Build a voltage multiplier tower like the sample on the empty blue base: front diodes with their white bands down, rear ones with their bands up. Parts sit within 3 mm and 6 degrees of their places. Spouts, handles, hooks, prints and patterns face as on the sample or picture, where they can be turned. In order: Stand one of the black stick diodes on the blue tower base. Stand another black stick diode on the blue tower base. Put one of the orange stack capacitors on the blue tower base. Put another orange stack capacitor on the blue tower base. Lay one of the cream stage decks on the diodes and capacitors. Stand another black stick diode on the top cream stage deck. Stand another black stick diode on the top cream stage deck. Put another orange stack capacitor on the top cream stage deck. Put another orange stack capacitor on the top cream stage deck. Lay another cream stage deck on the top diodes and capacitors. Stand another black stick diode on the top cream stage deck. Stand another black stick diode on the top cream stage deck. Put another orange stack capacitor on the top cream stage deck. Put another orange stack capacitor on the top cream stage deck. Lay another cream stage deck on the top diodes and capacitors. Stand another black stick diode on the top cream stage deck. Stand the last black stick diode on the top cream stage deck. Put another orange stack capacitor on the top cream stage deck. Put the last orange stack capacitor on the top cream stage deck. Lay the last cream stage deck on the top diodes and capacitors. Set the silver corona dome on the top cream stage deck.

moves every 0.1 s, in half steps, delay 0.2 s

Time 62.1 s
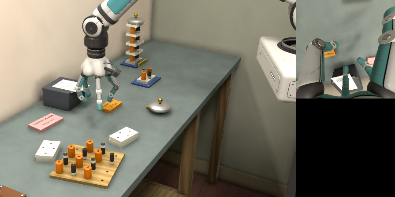C525 R467649555500600499401500511070t500457647i612464629m525535647r475535646l389464631e543520539

R455500402500498500500
R456502400
R456500403499498502500
R456500403502496501500
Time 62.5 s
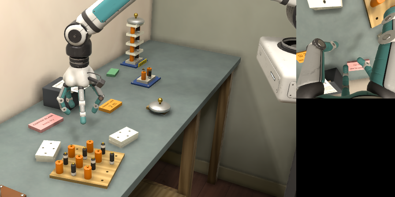C525 R456650533500600499400501509070t500457647i612464629m525535647r475535646l389464631e539525528

R456502403
R456504403
R458504413499498502500
R466506425
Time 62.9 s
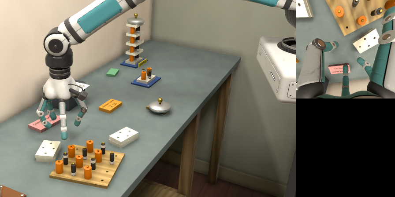C525 R446650512501600500400501507070t500457647i612464629m525535647r475535646l389464631e535535517

R479510451
R491512474
R496506492
hold
